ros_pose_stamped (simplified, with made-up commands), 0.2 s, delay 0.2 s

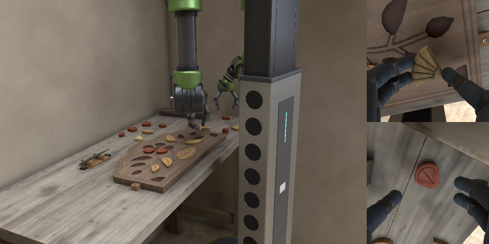R 357 -443 61, 0 0 -100, -75 -66 0, 66, tips 0 -42 145, 12 41 147, -12 41 147. L 261 -71 74, 1 1 -100, -16 -99 -1, 34, tips 0 26 145, 12 -25 146, -12 -25 146. Base. Camera -679 1157 560, 61 -73 -29, -77 -63 -3
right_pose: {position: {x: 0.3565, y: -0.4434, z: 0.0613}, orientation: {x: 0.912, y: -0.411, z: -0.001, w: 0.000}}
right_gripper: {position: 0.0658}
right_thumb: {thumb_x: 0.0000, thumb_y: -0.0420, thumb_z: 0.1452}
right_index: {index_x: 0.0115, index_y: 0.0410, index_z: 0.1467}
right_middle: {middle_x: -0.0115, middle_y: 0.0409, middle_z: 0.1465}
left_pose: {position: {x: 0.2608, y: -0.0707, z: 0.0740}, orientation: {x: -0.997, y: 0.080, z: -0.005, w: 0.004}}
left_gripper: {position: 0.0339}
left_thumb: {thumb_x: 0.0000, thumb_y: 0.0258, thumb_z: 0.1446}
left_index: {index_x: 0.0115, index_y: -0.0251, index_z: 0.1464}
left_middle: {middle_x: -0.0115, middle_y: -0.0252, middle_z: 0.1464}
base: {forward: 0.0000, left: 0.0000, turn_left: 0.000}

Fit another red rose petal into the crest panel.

right_pose: {position: {x: 0.3567, y: -0.4444, z: 0.0611}, orientation: {x: 0.912, y: -0.410, z: 0.000, w: 0.001}}
right_thumb: {thumb_x: 0.0000, thumb_y: -0.0425, thumb_z: 0.1452}
right_index: {index_x: 0.0115, index_y: 0.0412, index_z: 0.1465}
right_middle: {middle_x: -0.0115, middle_y: 0.0415, middle_z: 0.1463}
left_pose: {position: {x: 0.2100, y: -0.1281, z: 0.0586}, orientation: {x: -0.984, y: 0.180, z: 0.003, w: 0.000}}
left_gripper: {position: 0.0189}
left_thumb: {thumb_x: 0.0000, thumb_y: 0.0191, thumb_z: 0.1429}
left_index: {index_x: 0.0115, index_y: -0.0195, index_z: 0.1451}
left_middle: {middle_x: -0.0115, middle_y: -0.0188, middle_z: 0.1452}
base: {forward: 0.0001, left: -0.0001, turn_left: 0.000}
